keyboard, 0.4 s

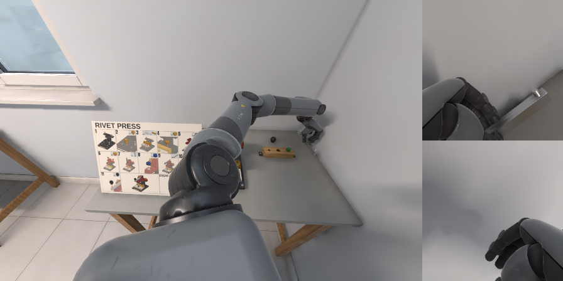R 417 563 -211, 3 100 0, 84 -2 -54, 34, tips 17 22 123, 26 72 125, 6 72 124, -13 40 67. L 505 495 558, 0 100 0, -100 0 4, 6, tips 17 -38 121, 25 -60 124, 6 -60 123, -13 -42 57. Base. Head 77 42. Camera 1343, 0 66 75, 100 0 0

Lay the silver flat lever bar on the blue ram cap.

L> a9 r5 s19 x6
